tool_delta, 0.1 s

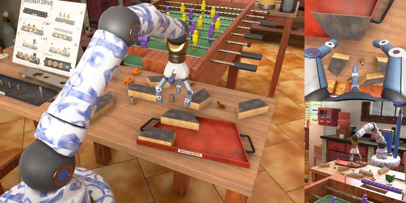R 79 555 900, 0 100 -2, -71 1 71, 96, tips 0 -56 147, 49 28 147, -49 28 146. Base. Camera 627, -1 54 84, 100 1 0

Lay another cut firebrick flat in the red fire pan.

R500500500500500500501t500500500i501500500m500500500 B535481500
